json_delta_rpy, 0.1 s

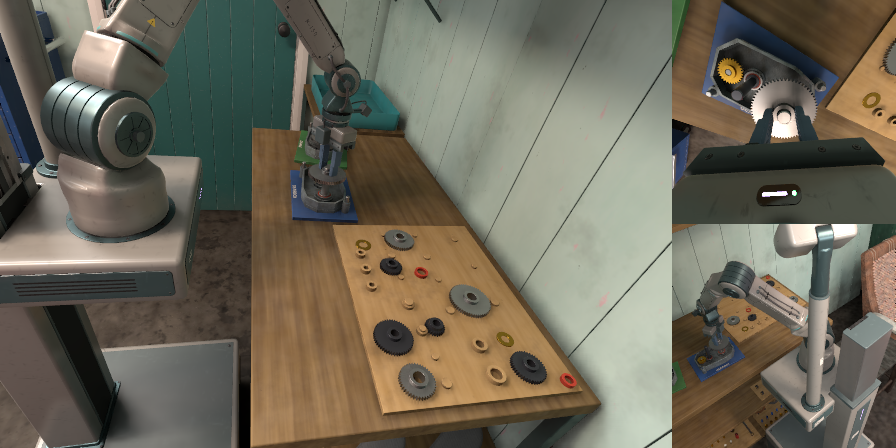R 472 242 893, 0 0 -100, 49 -87 0, 31. Base. Camera 262 -574 1341, 24 77 -59, 97 -19 15

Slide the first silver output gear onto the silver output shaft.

{"arm": {"position": {"x": -0.3, "y": -0.1, "z": -11.5}, "grip": 0.00}}
